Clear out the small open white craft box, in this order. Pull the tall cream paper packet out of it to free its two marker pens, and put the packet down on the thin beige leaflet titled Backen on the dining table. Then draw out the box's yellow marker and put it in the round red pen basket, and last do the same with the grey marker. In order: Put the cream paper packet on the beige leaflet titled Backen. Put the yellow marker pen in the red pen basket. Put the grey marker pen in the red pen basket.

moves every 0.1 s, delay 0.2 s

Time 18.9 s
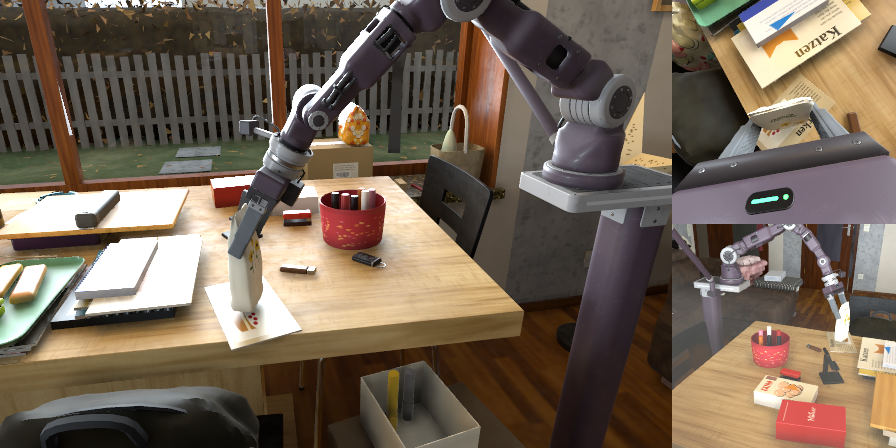C522 R462582428453588508516500599076e541485414

R500504500
R500504500
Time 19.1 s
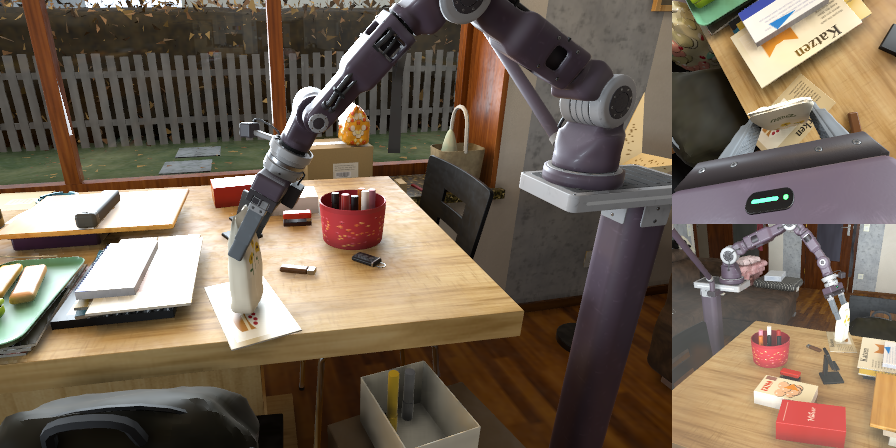C522 R462583428453588508516500599076e541486413

R500504500
R500500500
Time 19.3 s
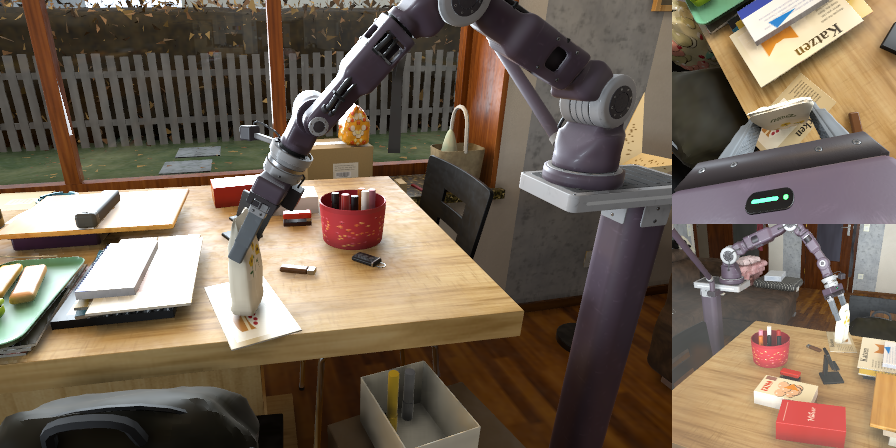C522 R462584428453588508516500599076e541487413

hold
hold
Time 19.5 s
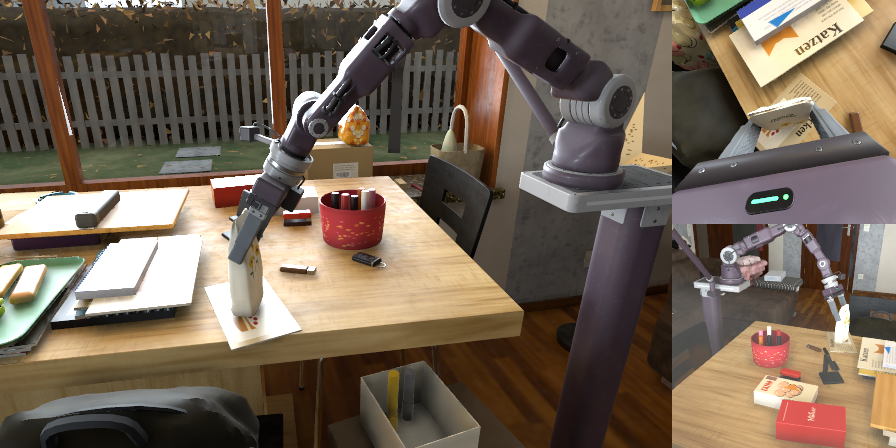C522 R462584428453588508516500599076e541487413

hold
hold
